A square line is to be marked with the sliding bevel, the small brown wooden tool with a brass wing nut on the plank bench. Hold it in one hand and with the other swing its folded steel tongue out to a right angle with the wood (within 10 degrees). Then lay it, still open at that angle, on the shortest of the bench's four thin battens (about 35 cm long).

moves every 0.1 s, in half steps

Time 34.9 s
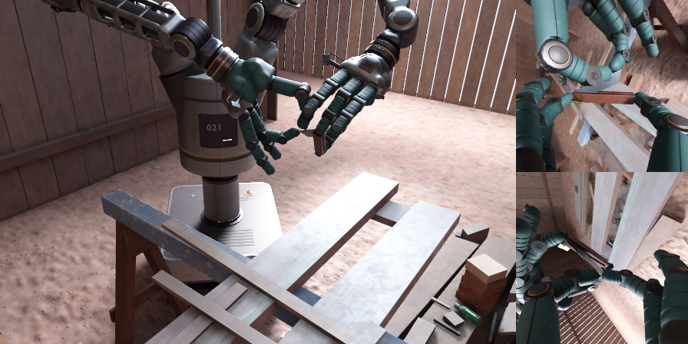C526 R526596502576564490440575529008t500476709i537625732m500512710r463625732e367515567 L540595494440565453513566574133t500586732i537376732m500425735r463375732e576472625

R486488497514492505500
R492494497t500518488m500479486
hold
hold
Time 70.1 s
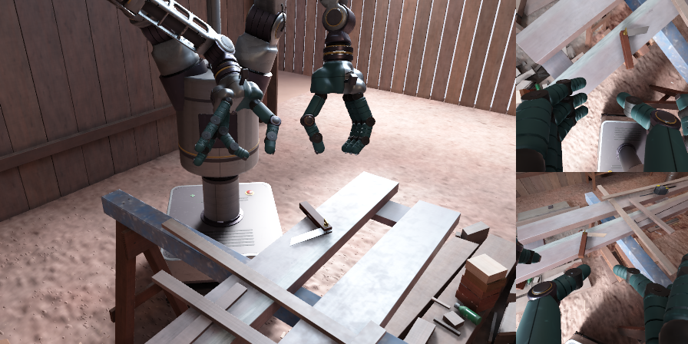C526 R499617524532563429408501460050t500460731i537664707m500538735r463660711e383498569 L557618538498593463401492486067t500549732i537454735m500454734r463454734e532448631

R557522473498504500500 L548462566479518508500e604486601
R559522471 L548464568479518510500e586494596
R561520471498504500500 L548462570479520510500e565498588
R561522469498504500500 L552458575477522510500e551500579
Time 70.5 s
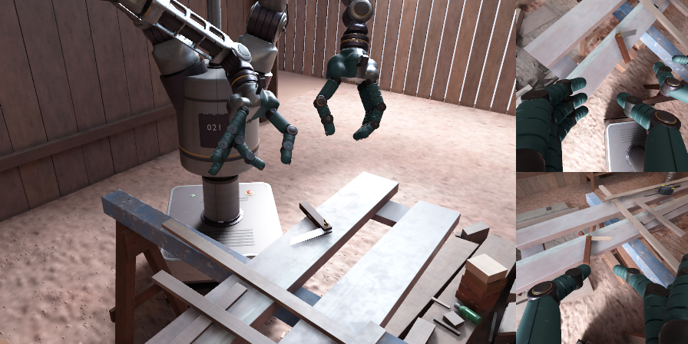C526 R511623518530562428407501463050t500460731i537664707m500538735r463660711e395506563 L566611550487586450401486501067t500549732i537454735m500454734r463454734e551445653

R565524467498504500500 L550458571477522508500
R569526466498504500500e568550476 L534472547485514507500
R569526466498504500500e568554478 L510490519496506504500
R562528461e560550483
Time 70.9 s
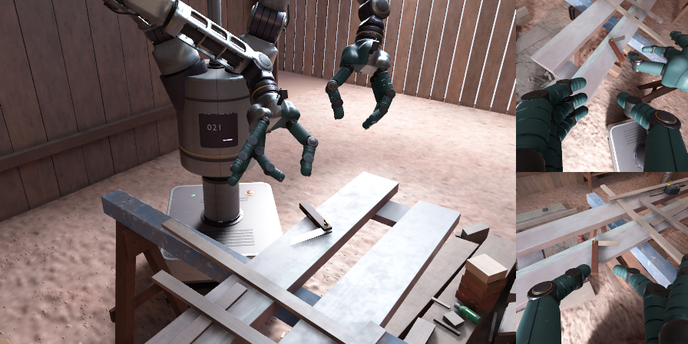C526 R525629511526562426406499466050t500460731i537664707m500538735r463660711e409515559 L574605560478578441402482512067t500549732i537454735m500454734r463454734e556445664

R552526460498502498500 L492500497
R541528461
R533528463
R524530460500500498500 L498496502
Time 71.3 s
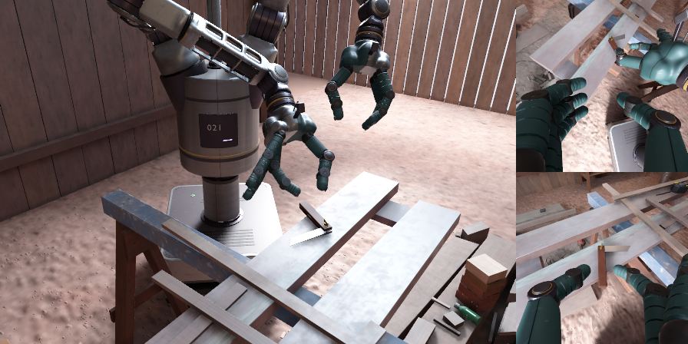C526 R534635502525562425405499467050t500460731i537664707m500538735r463660711e418522556 L573605559478579442402482512067t500549732i537454735m500454734r463454734e556445664

R515528461
R506516474
hold
hold
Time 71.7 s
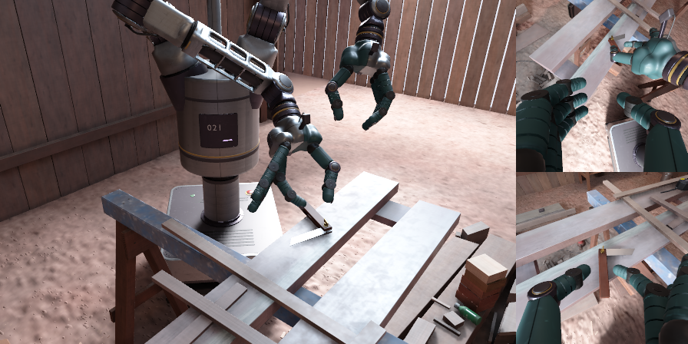C526 R536640496525562426405500468050t500460731i537664707m500538735r463660711e420526556 L573605559478579443402482512067t500549732i537454735m500454734r463454734e556445664

hold
hold
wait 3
R498496502 L496496502
hold
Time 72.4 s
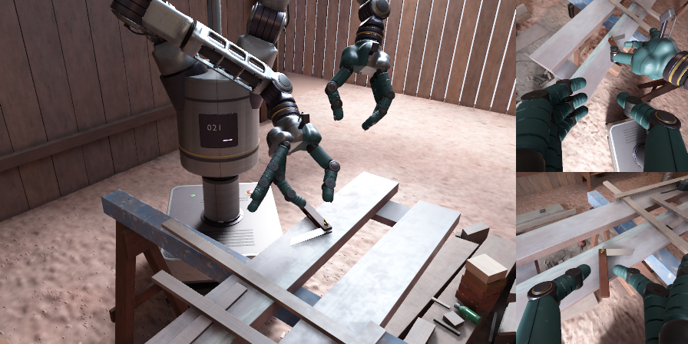C526 R536639497526562426405500467050t500460731i537664707m500538735r463660711e420526556 L573605559478579443402482512067t500549732i537454735m500454734r463454734e556445663

L496496502
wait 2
R499512494
R499528486
R499540484
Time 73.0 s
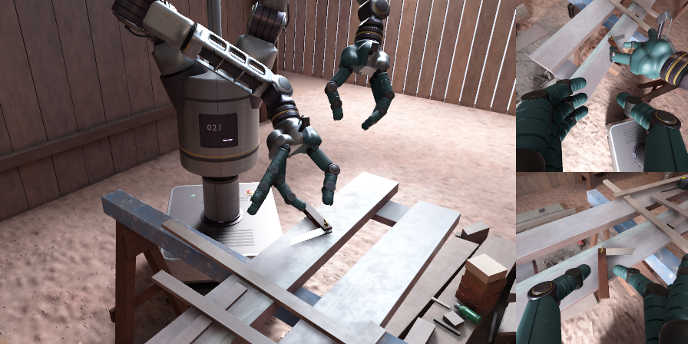C526 R536642495525562426405500468050t500460731i537664707m500538735r463660711e421528555 L573605559478579443402482512067t500549732i537454735m500454734r463454734e556445664

R501534488498498500500e503538492
R498530496
R496526500
R498516502
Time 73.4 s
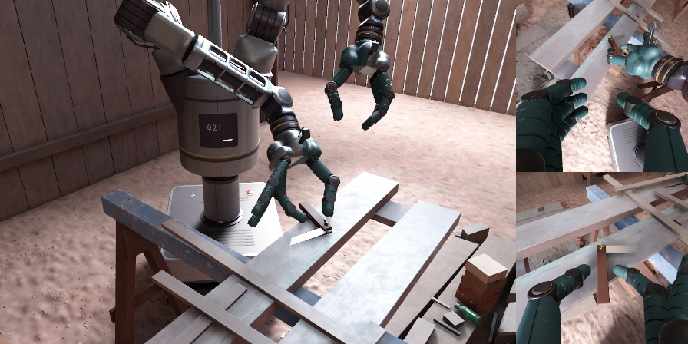C526 R537649493526561425406500467049t500460731i537664707m500538735r463660711e421534554 L573605559478579443402482512067t500549732i537454735m500454734r463454734e556445663

hold
Rt500499501
R496508502502500502500
hold
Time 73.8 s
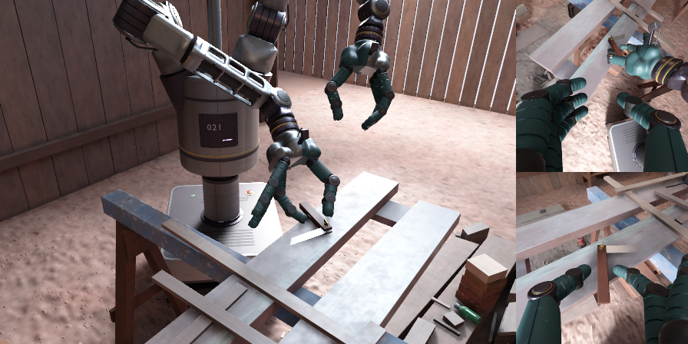C526 R537649493527561425406501467049t500460731i537664707m500538735r463660711e421535554 L573605559478579443402482512067t500549732i537454735m500454734r463454734e556445663

hold
R498506502t500503501m500495500r500505496
R498504502t500504501
R498502502
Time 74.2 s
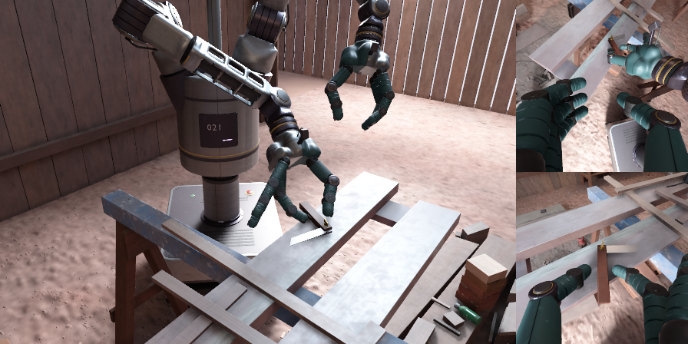C526 R537649493527561425406501466044t500462732i537664707m500535735r463663708e420534554 L573605559478579443402482512067t500549732i537454735m500454734r463454734e556445663

Rt500505500m500495500
Rt500506500m500495500
Rm500495500
Rt500506499m500495500
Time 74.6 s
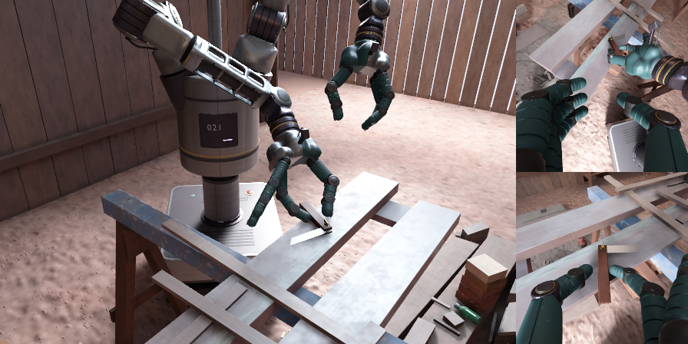C526 R537649493527561426406501466036t500465733i537664707m500529734r463664707e420534554 L573605559478579443402482512067t500549732i537454735m500454734r463454734e556445663

Rt500507499m500495500
Rm500495500
Rt500506500m500495500
Rt500506500m500495500
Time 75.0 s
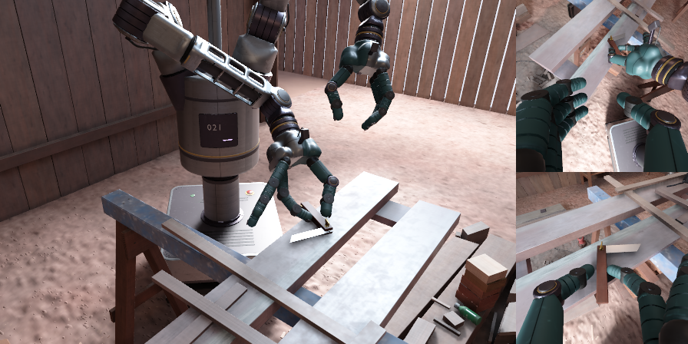C526 R537649493527561426406501467027t500468732i537664707m500523735r463664707e420534554 L573605559478579443402482512067t500549732i537454735m500454734r463454734e556445663

Rt500506500m500495500
Rt500507499m500495500
Rt500502499m500499500
Rt500512496i500497502m500485494r500497502
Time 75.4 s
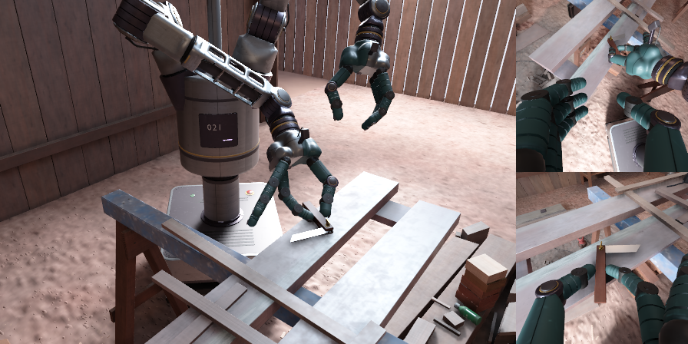C526 R537649493527561426406501467021t500471733i537664707m500520735r463664707e420534554 L573605559478579443402482512067t500549732i537454735m500454734r463454734e556445663

Rt500521492i500492506m500471486r500493506
Rt500528488i500489509m500462480r500490508
R494502501i500491507m500464481r500490508
R494494501i500494504m500463482r500490508
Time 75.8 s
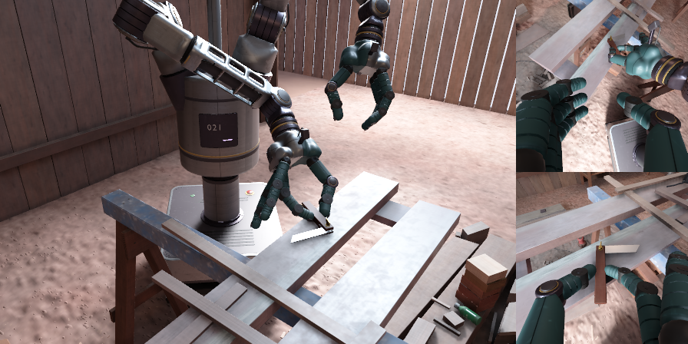C526 R537649493527561425406501467017t500473731i537647720m500518734r463654715e421534554 L573605559478579443402482512067t500549732i537454735m500454734r463454734e556445663

R494484501i500497502m500463481r500490507
R496470502i500499500r500489507
R500458502t500523491i500502499m500466484r500489507
R500454502t500526489i500503498m500463481r500489506
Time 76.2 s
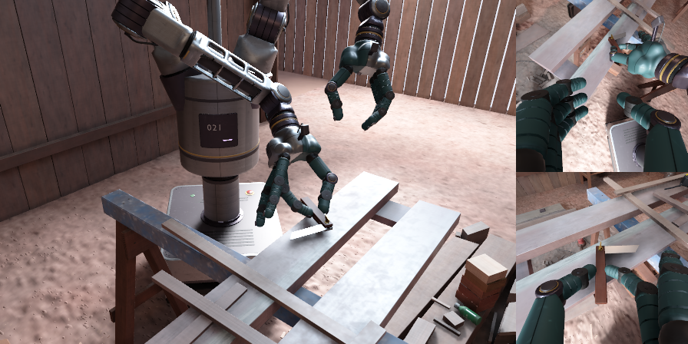C526 R536645493527561426406500467017t500473731i537638727m500518734r463641724e420530555 L573605559478579443402482512067t500549732i537454735m500454734r463454734e556445663

R498458502t500523491i500504497m500466484r500489506
R498474502t500526489m500463481r500491505
Rr500491504
hold
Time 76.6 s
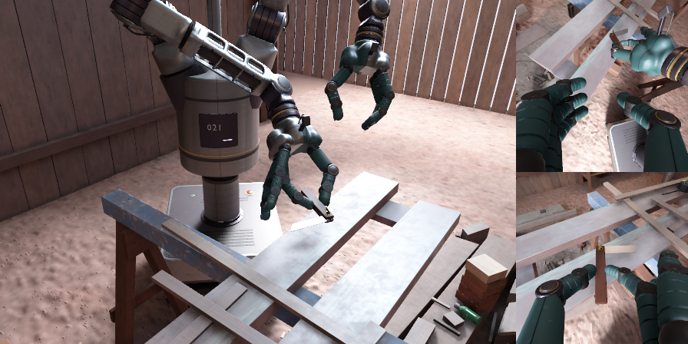C526 R537640493526562426406500467017t500473731i537635729m500518734r463629731e420526555 L573605559478579443402482512067t500549732i537454735m500454734r463454734e556445663

Rt500526490r500495502
hold
hold
R480478480498494500500
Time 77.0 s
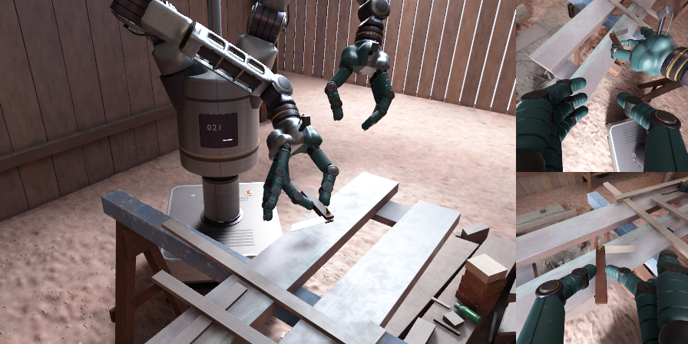C526 R537640493526562426406500467017t500473731i537635729m500518734r463624732e420526555 L573605559478579443402482512067t500549732i537454735m500454734r463454734e556445663

R461460459498488500500e440476503
R447448443500486500500e419464507
R448450445500484500500 L496494502
R449456443500484502500
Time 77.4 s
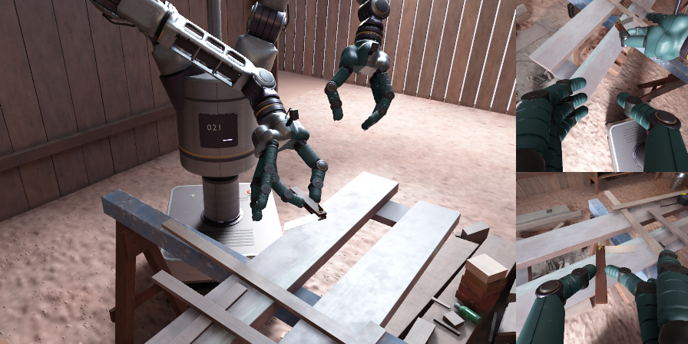C526 R528631483533561428410499457017t500473731i537635729m500518734r463624732e407520557 L573605559478579443402482512067t500549732i537454735m500454734r463454734e556445663

R445464439498482502500 L498496502
R439472435498482500500
R436480430498482500500
R432486426498480500500
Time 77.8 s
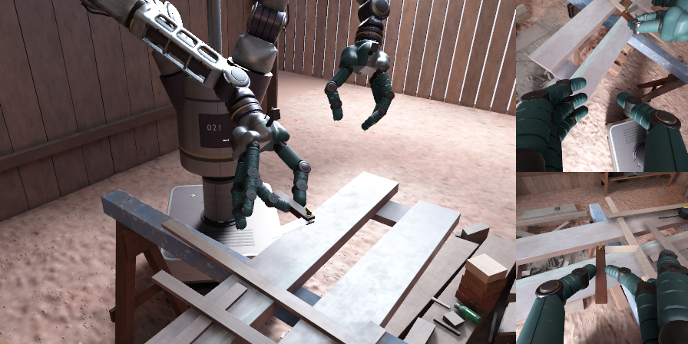C526 R517627469541561433416498446017t500473731i537635729m500518734r463624732e394514560 L573605559478579443402482512067t500549732i537454735m500454734r463454734e556445663

R431490422498480500500e445500509
R428494422498480500500e455502508
R429492422498480500500e471498508
R429492422498480502500e490494505
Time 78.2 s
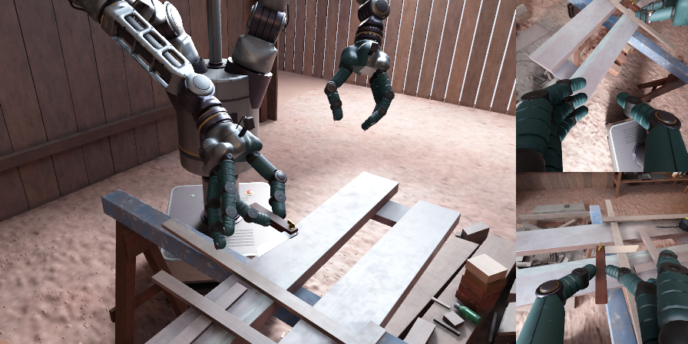C526 R503626453551561439425497434017t500473731i537634729m500518734r463624732e385512562 L573605559478579443402482512067t500549732i537454735m500454734r463454734e556445663

R431492422498480502500e506494501
R431494420496480502500
R431494420496482502500
R432496424498482502500
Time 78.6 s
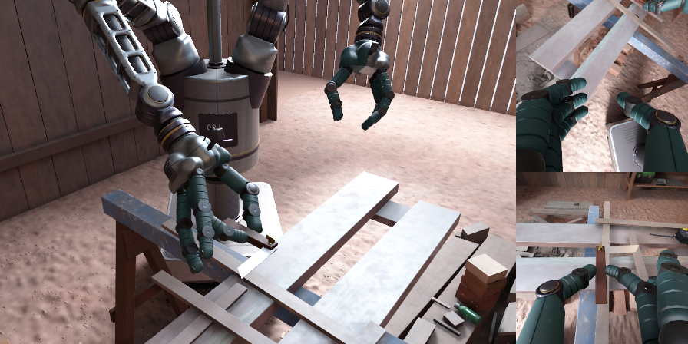C526 R490626438560560447436496423017t500473731i537634729m500518734r463624732e387511562 L573605559478579442402482512067t500549732i537454735m500454734r463454734e556445663

R438496428498484502500e528536480
R442502433496486502500
R445508439496488502500
R449512443496490502500
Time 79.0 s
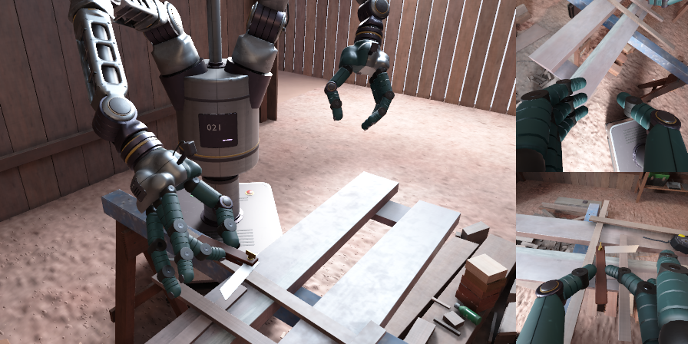C526 R479627425566561455447496415017t500473731i537634729m500518734r463624732e392519558 L573605559478579442402482512067t500549732i537454735m500454734r463454734e556445663

R453512444496490502500
R456512446496490502500
R460512450496492500500
R473506468496496500500
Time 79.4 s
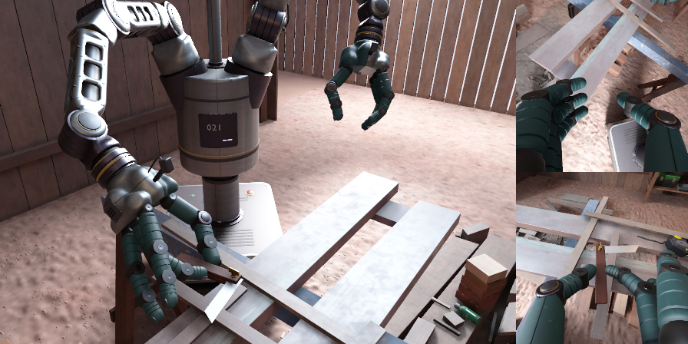C526 R471630415569562461454495411017t500473731i537634729m500518734r463624732e397536554 L573605559478579442402482512067t500549732i537454735m500454734r463454734e556445663

R485500487
hold
hold
R500494502
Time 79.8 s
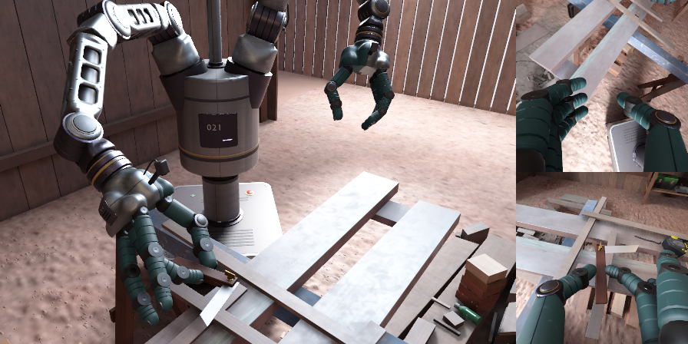C526 R470630414569561460454494411017t500473731i537634729m500518734r463624732e397539553 L573605559478579443402482512067t500549732i537454735m500454734r463454734e556445663

hold
hold
hold
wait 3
R500514504
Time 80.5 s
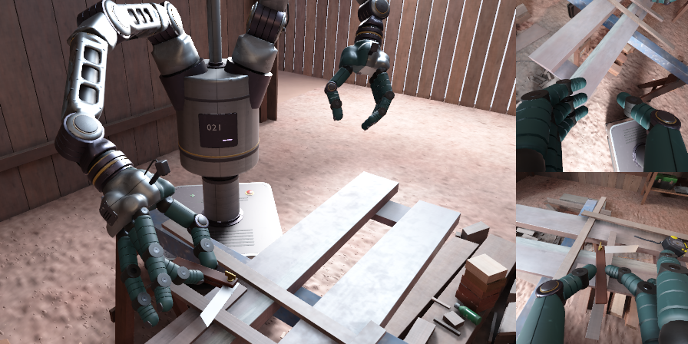C526 R470630414568561460454494412017t500473731i537634729m500518734r463624732e397539553 L573605559478579443402482512067t500549732i537454735m500454734r463454734e556445663

R502534504
R501544506500502498500
R500538504500502498500
R498526504
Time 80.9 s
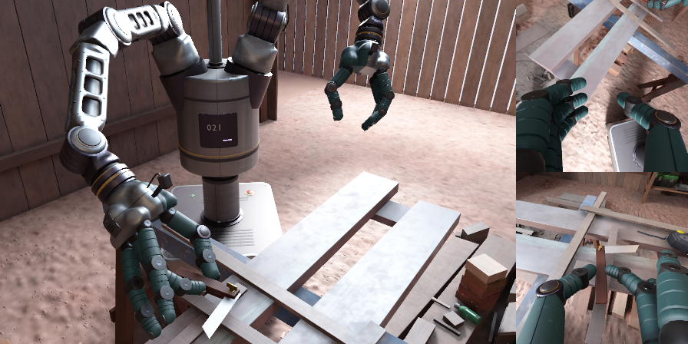C526 R471638414568561460453494412017t500473731i537634729m500518734r463624732e397544553 L573605559478579443402482512067t500549732i537454735m500454734r463454734e556445663

R498522504
R498518504
R498514502t500525490m500462480
R498508502
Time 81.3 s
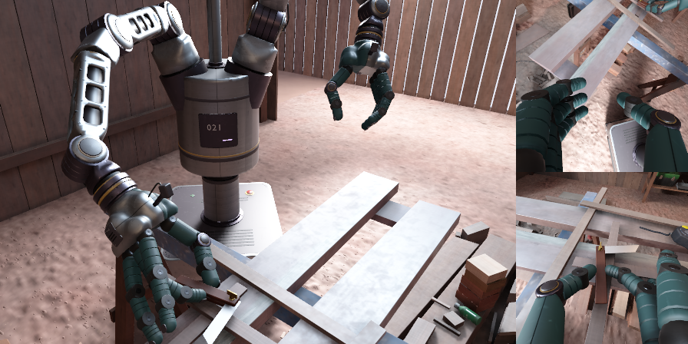C526 R471643414568561460453494412017t500473731i537634729m500518734r463624732e398548553 L573605559478579443402482512067t500549732i537454735m500454734r463454734e556445663

hold
hold
hold
R500500504
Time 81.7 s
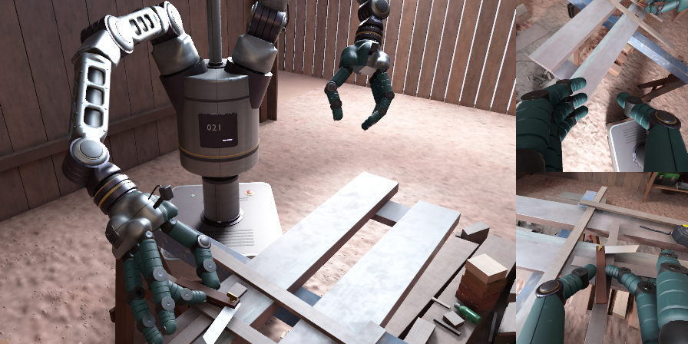C526 R471643414568561460453494412017t500473731i537634729m500518734r463624732e398549553 L573605559478579443402482512067t500549732i537454735m500454734r463454734e556445663

R500504504
hold
hold
hold
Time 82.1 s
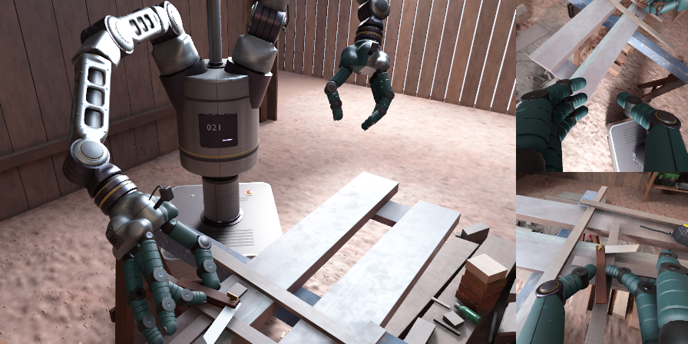C526 R471644414568561459453494412017t500473731i537634729m500518734r463624732e398549552 L573605559478579443402482512067t500549732i537454735m500454734r463454734e556445663

R498498502t500519493i500506496m500471486
R498496502t500506498i500502499m500490496
Rt500499500i500501500m500501500
Rt500499500
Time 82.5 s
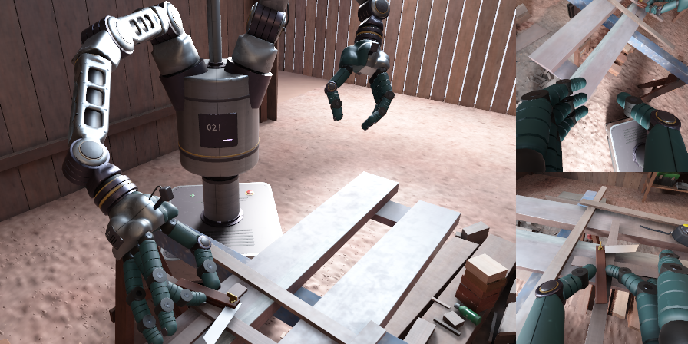C526 R471644414568561460453494412019t500472732i537635729m500520734r463624732e398549552 L573605559478579443402482512067t500549732i537454735m500454734r463454734e556445663

Rt500498500m500501500
Rt500498500i500499501m500501500
R500494504t500494500i500510494m500508500r500513493
R500492504t500487500i500517489m500516500r500519490
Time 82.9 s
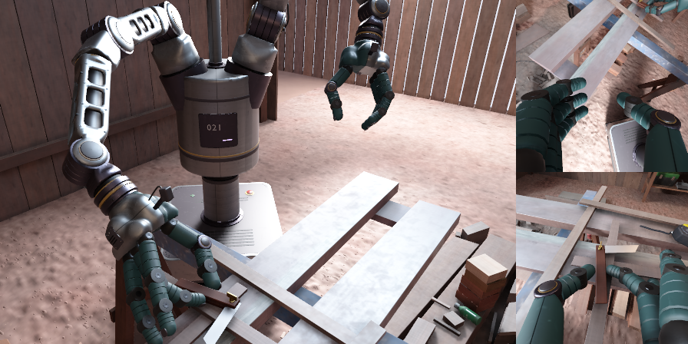C526 R471644414568561460453494412026t500469732i537637728m500523735r463627731e398549552 L573605559478579443402482512067t500549732i537454735m500454734r463454734e556445663

R498478504t500484500i500518487m500518500r500523487
R496466504t500483500i500510493m500518500r500522486
R495454506t500490500i500515488m500511500r500519486
R495452512t500496500i500512490r500514489
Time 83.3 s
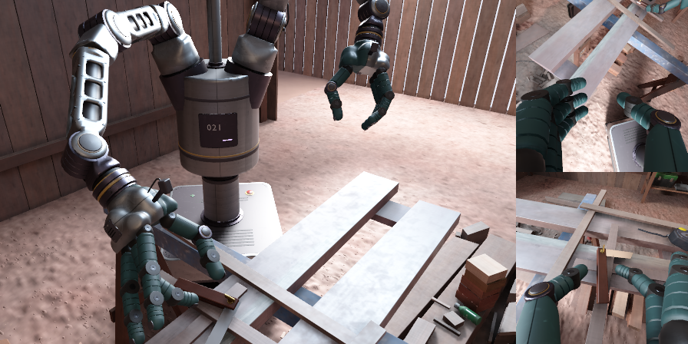C526 R471639414568561459453494412065t500451732i537654716m500544735r463655714e397544553 L573605559478579443402482512067t500549732i537454735m500454734r463454734e556445663

R488448521r500508493
R481446534i500505495r500504496
R472440550r500502498
R466436563
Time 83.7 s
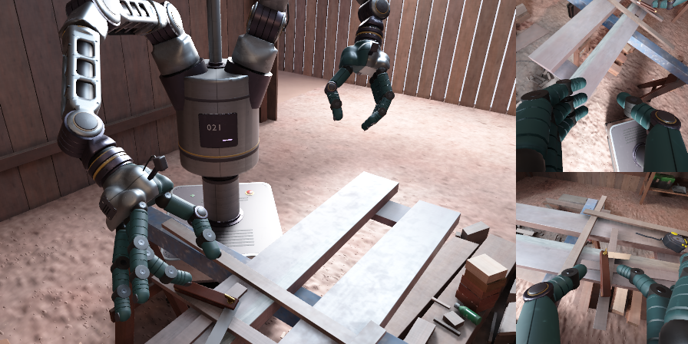C526 R468629420568560458452493413067t500451732i537663708m500546735r463663707e389529556 L573605559478579443402482512067t500549732i537454735m500454734r463454734e556445663

R462432573
R459432577
R459430577
R462436571
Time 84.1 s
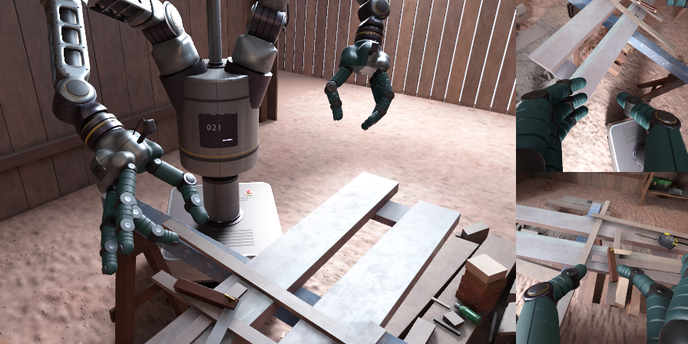C526 R460616435567560457451492413067t500451732i537664707m500546735r463664706e375509566 L573605559478579443402482512067t500549732i537454735m500454734r463454734e556445663

R474458546
R490482519
R502498502
hold
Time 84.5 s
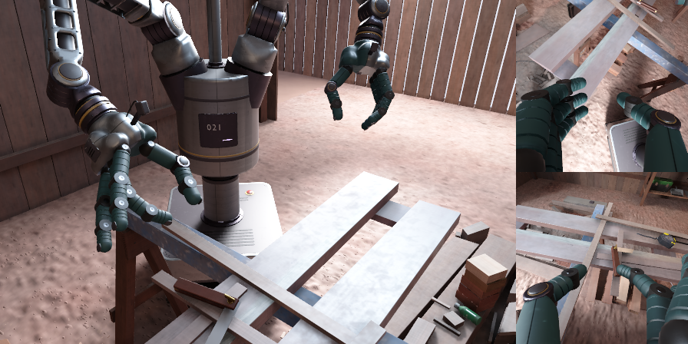C526 R457611440568561459452494412067t500451732i537664707m500546735r463664706e372503570 L573605559478579443402482512067t500549732i537454735m500454734r463454734e556445663

L500496504
R498496504 L500494504
hold
hold
